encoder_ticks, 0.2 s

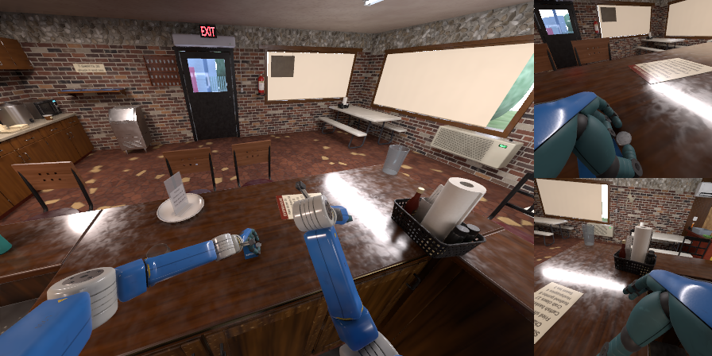R joints 27 2 -14 119 -40 -116 90, 571 -189 1251, 57 7 -82, 12 -99 0, 96, tips 15 -12 123, 21 106 124, 4 106 125. L joints 47 38 -69 80 -154 29 -84, 651 33 1019, 8 -59 -80, -99 -13 0, 19, tips 17 -23 106, 17 -71 107, 6 -43 74. Torso joints 860. Base. Head 0 31. Camera 144 1 1673, 85 0 -52, 0 -100 0
2359,2065,1885,3403,1598,734,3076,96,15,-12,123,21,106,124,4,106,125,2584,2478,1264,2963,297,2373,1096,19,17,-23,106,17,-71,107,6,-43,74,860,0,0,2048,2047,2405

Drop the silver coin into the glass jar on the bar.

2359,2065,1885,3403,1598,734,3076,96,15,-12,123,21,106,124,4,106,125,2583,2474,1264,2958,295,2371,1096,20,17,-23,106,17,-71,108,6,-43,74,860,0,0,2048,2047,2405
